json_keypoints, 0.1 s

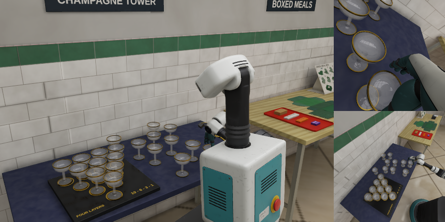R 525 -555 113, 0 0 -100, 84 -54 0, 96, tips 15 -12 123, 21 106 124, 4 106 126, -13 107 122, -28 104 102. Base. Camera -338 614 825, 68 -66 -33, -70 -72 0
{"arm": {"points": [525.6, -555.3, 232.7, 476.7, -524.1, 112.7, 574.3, -586.8, 112.7], "thumb": [15.4, -12.2, 123.0], "index": [21.3, 105.6, 124.3], "middle": [4.1, 106.4, 125.5], "ring": [-12.8, 106.6, 122.0], "little": [-28.1, 104.2, 102.3]}, "base": [0.0, 0.0, 0.000]}

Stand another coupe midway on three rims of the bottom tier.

{"arm": {"points": [524.8, -554.9, 224.6, 480.7, -526.9, 104.5, 568.7, -583.5, 104.6], "thumb": [15.4, -2.2, 123.9], "index": [21.3, 93.6, 125.3], "middle": [4.1, 94.4, 125.5], "ring": [-12.8, 94.6, 122.0], "little": [-28.1, 95.2, 107.3]}}
